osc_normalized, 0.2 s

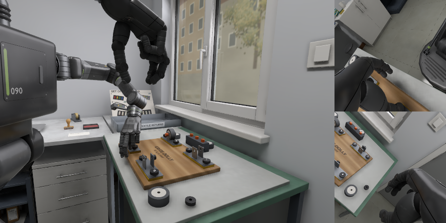R 415 -159 347, 0 0 -100, 82 58 0, 37, tips 15 21 124, 24 72 125, 6 73 125, -10 40 66, -22 39 59. L 311 202 60, 1 0 -100, 9 100 1, 65, tips 16 -12 125, 24 -92 125, 6 -92 125, -10 -40 66, -21 -39 60. Base. Camera 467 -502 335, 1 99 -15, 100 0 2

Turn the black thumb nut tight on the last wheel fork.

[-0.006, 0.005, 0.003, 0.000, 0.000, 0.000, 0.24, 0.000, 0.000, 0.000, 0.000, 0.000, 0.000, 0.000, 0.000, 0.000, 0.000, 0.000, 0.000, 0.000, 0.000, 0.000, 0.047, 0.087, -0.002, 0.000, 0.000, 0.000, -0.56, 0.011, 0.021, 0.000, 0.000, 0.000, 0.000, 0.000, 0.000, 0.000, 0.000, 0.000, 0.000, 0.000, 0.000, 0.000, 0.000, 0.000, 0.000]
